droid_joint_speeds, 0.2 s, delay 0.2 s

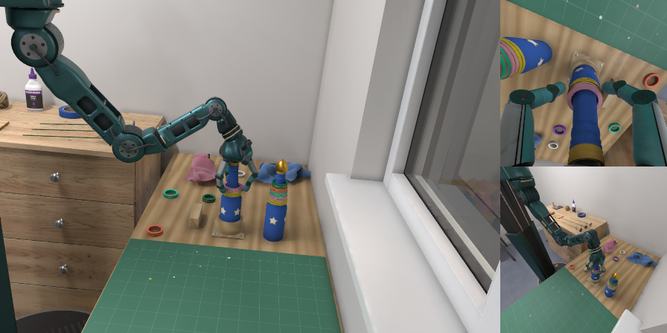R joints 23 33 89 -14 -85 -161, 551 -224 162, 0 0 -100, -71 71 0, 65, tips 0 -40 152, 36 21 152, -36 21 152. Torso joints 655. Base. Camera -141 -1241 759, 54 74 -40, 82 -56 9

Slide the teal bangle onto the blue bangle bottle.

[0.00, 0.17, 0.21, 0.00, -0.36, -0.09, 0.56, 0.000, 0.000, 0.000, 0.000, 0.000, 0.000, 0.000, 0.000, 0.000, 0.000, 0.000, 0.000, 0.00]
